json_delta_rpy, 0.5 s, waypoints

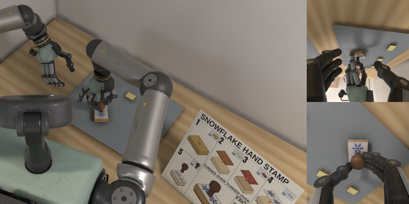R 572 29 84, 0 0 -100, -48 88 0, 22, tips 0 -19 144, 23 16 145, 0 20 146, -23 77 145. L 589 185 145, -10 -56 -82, 98 -19 1, 68, tips 0 44 145, 23 -42 147, 0 -42 146, -23 -42 147. Base. Camera -543 -384 1603, 61 12 -78, 32 -94 10

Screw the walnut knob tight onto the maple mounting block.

{"right": {"position": {"x": -1.4, "y": -5.2, "z": -1.1}, "rotation": {"roll": -0.2, "pitch": 0.2, "yaw": -66.8}, "grip": 0.05, "thumb": {"thumb_x": 0.0, "thumb_y": 8.0, "thumb_z": -2.9}, "index": {"index_x": 0.0, "index_y": -5.4, "index_z": -2.0}, "middle": {"middle_x": 0.0, "middle_y": -8.5, "middle_z": -3.0}, "ring": {"ring_x": 0.0, "ring_y": 0.7, "ring_z": -0.2}}, "left": {"position": {"x": 0.2, "y": 0.1, "z": -0.4}, "thumb": {"thumb_x": 0.0, "thumb_y": 0.2, "thumb_z": 0.3}, "index": {"index_x": 0.0, "index_y": -0.1, "index_z": -0.3}, "middle": {"middle_x": 0.0, "middle_y": 0.2, "middle_z": -0.1}, "ring": {"ring_x": 0.0, "ring_y": -0.2, "ring_z": -0.3}}, "base": {"forward": 0.0, "left": 0.1, "turn_left": 0.0}}
